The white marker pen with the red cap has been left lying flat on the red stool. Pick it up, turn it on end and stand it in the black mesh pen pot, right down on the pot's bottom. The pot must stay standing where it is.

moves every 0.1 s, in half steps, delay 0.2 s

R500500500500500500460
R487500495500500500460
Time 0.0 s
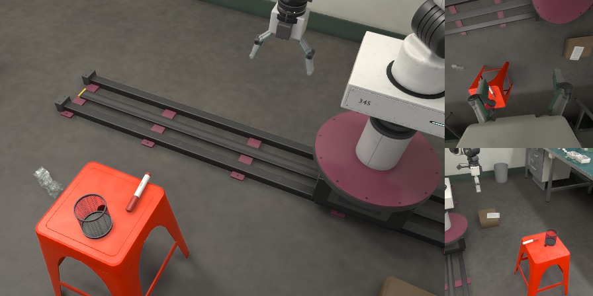C549 R543659458500600500592500461126e648538490

R468502490498500499460
R437508480498498501460
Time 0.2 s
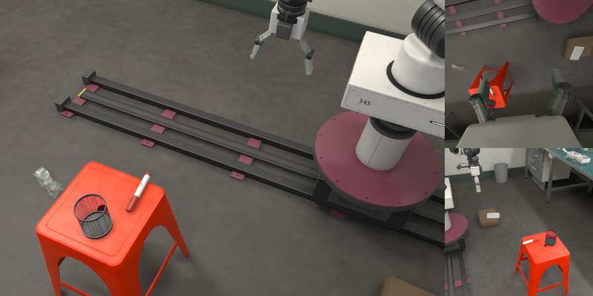C549 R543659458500600500592500461118e648538490

R409516470496498501460
R390526463495498503464
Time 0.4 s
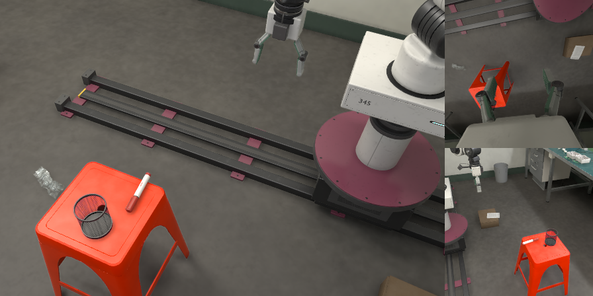C549 R539659457500600499592500461091e646538490

R382534459493498502500
R384542460493498502500
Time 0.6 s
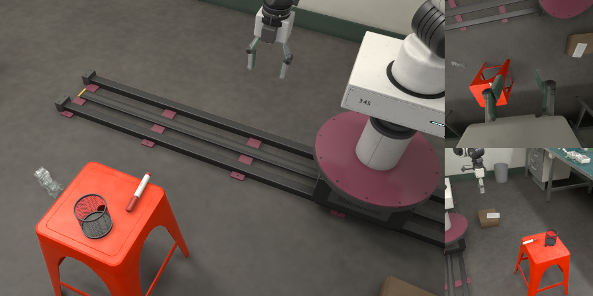C549 R531661454500600498592500462062e639539488

R384550460493498502500
R388556463495498505500
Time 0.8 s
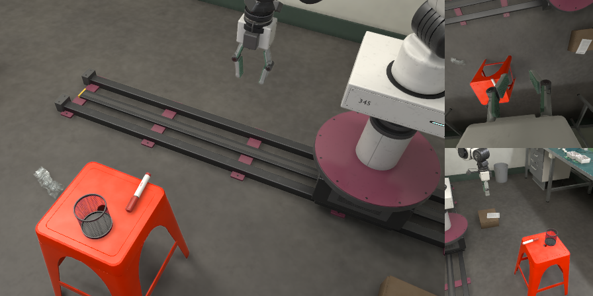C549 R522664451499600497593499462048e629541485

R390562463495498505500
R394566464493498504500
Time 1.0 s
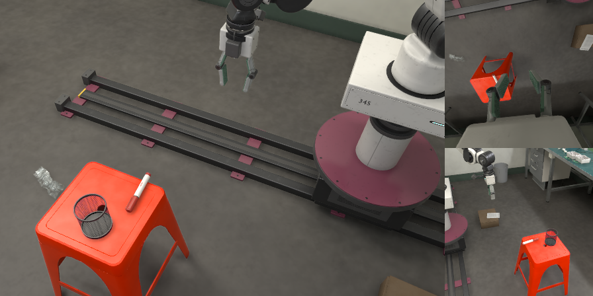C549 R512668448499600495593499463048e619545482

R395570465
R397574465493498502500
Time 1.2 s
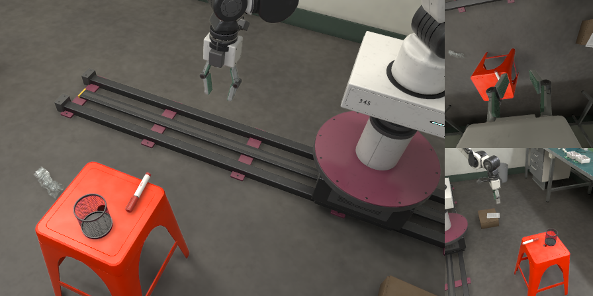C549 R502673444498600493593500464048e610549479

R399578466493498502500
R403582469493498504500
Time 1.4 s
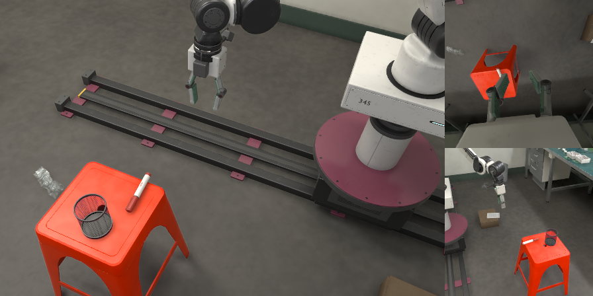C549 R494679441497600491593499464048e601554477

R407586470
R410590471495498505500
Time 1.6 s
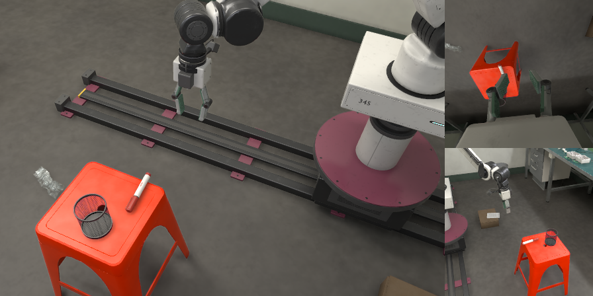C549 R485686439497599489594499465048e592560475

R412594471495498503500
R418596473493498502500
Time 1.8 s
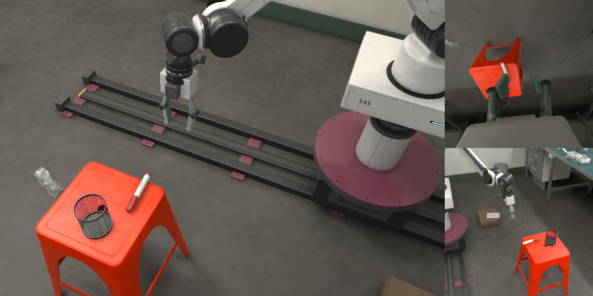C549 R477693436496599488594499465048e584566473

R422600474493498502500
R428606475493498504500
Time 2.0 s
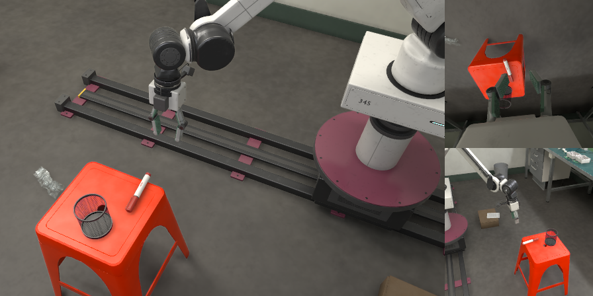C549 R470701433496599486594499466048e576574471

R434610477493498504500
R445612480
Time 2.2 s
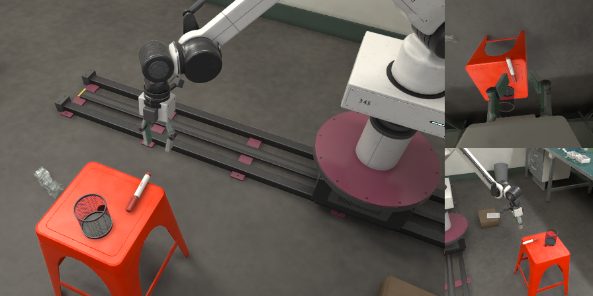C549 R463710431495599484594499466048e570582469

R456612485495500503500
R470598488
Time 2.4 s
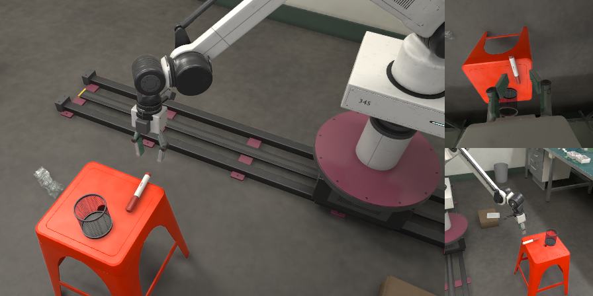C549 R457719429494598482594500467048e564591468

R483574494498500501500
R492546498
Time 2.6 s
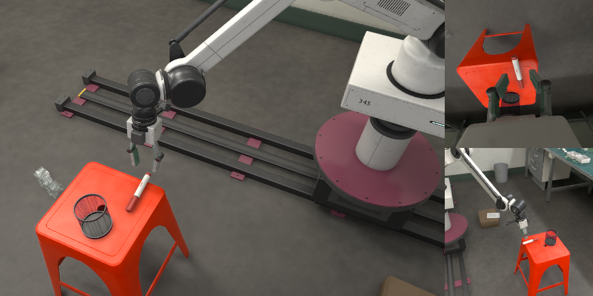C549 R454729428494598481594500467048e559600467

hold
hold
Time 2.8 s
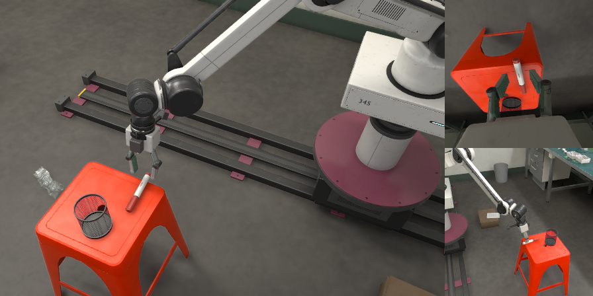C549 R452735427494598481594500467048e556606466

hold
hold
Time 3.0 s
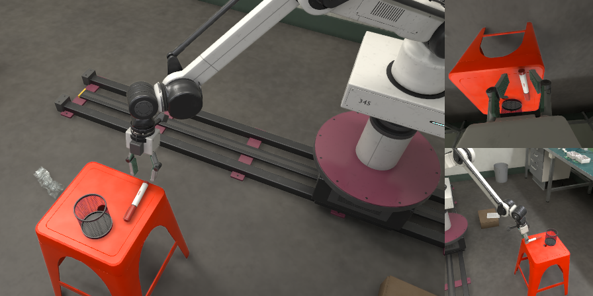C549 R452737427494598480594500467048e556608466

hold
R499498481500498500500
